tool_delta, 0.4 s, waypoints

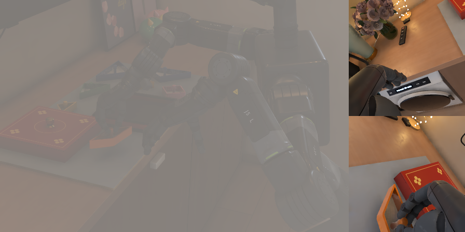R -156 742 1502, -1 100 0, -98 -1 -20, 5, tips 16 36 124, 24 56 125, 7 55 125, -10 40 59, -21 40 53. L 25 595 1119, 0 100 0, 100 0 -6, 96, tips 15 12 123, 21 -106 124, 4 -106 125, -13 -107 122, -28 -104 102. Base. Camera 837, 2 42 91, 100 -4 0

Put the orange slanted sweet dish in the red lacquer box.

R424472490500499537495t501511496i499495498m500495498r500501497l500501499 L500500500500500500500 B500500500
